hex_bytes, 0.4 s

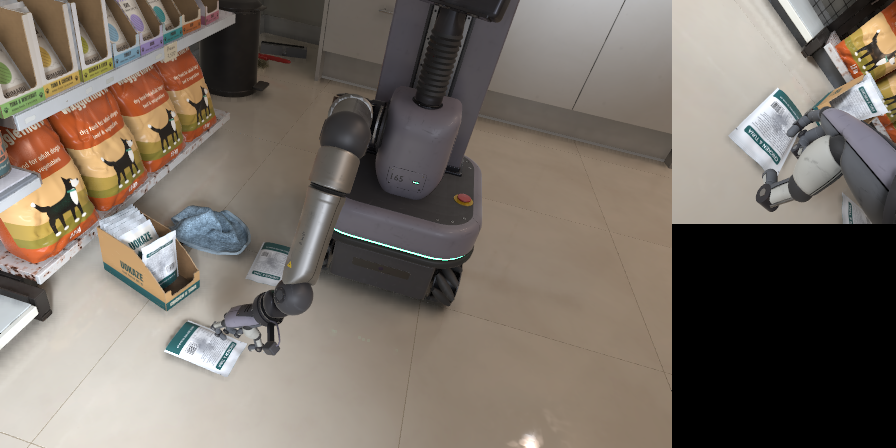R -77 782 609, 0 100 0, -95 0 30, 31, tips 13 10 91, 13 69 91, 6 37 63, -8 34 55. Camera 829, 9 59 80, 99 -16 0

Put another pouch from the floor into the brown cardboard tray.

7F98829CC81A8068039D5800800800800800800800800800800800800
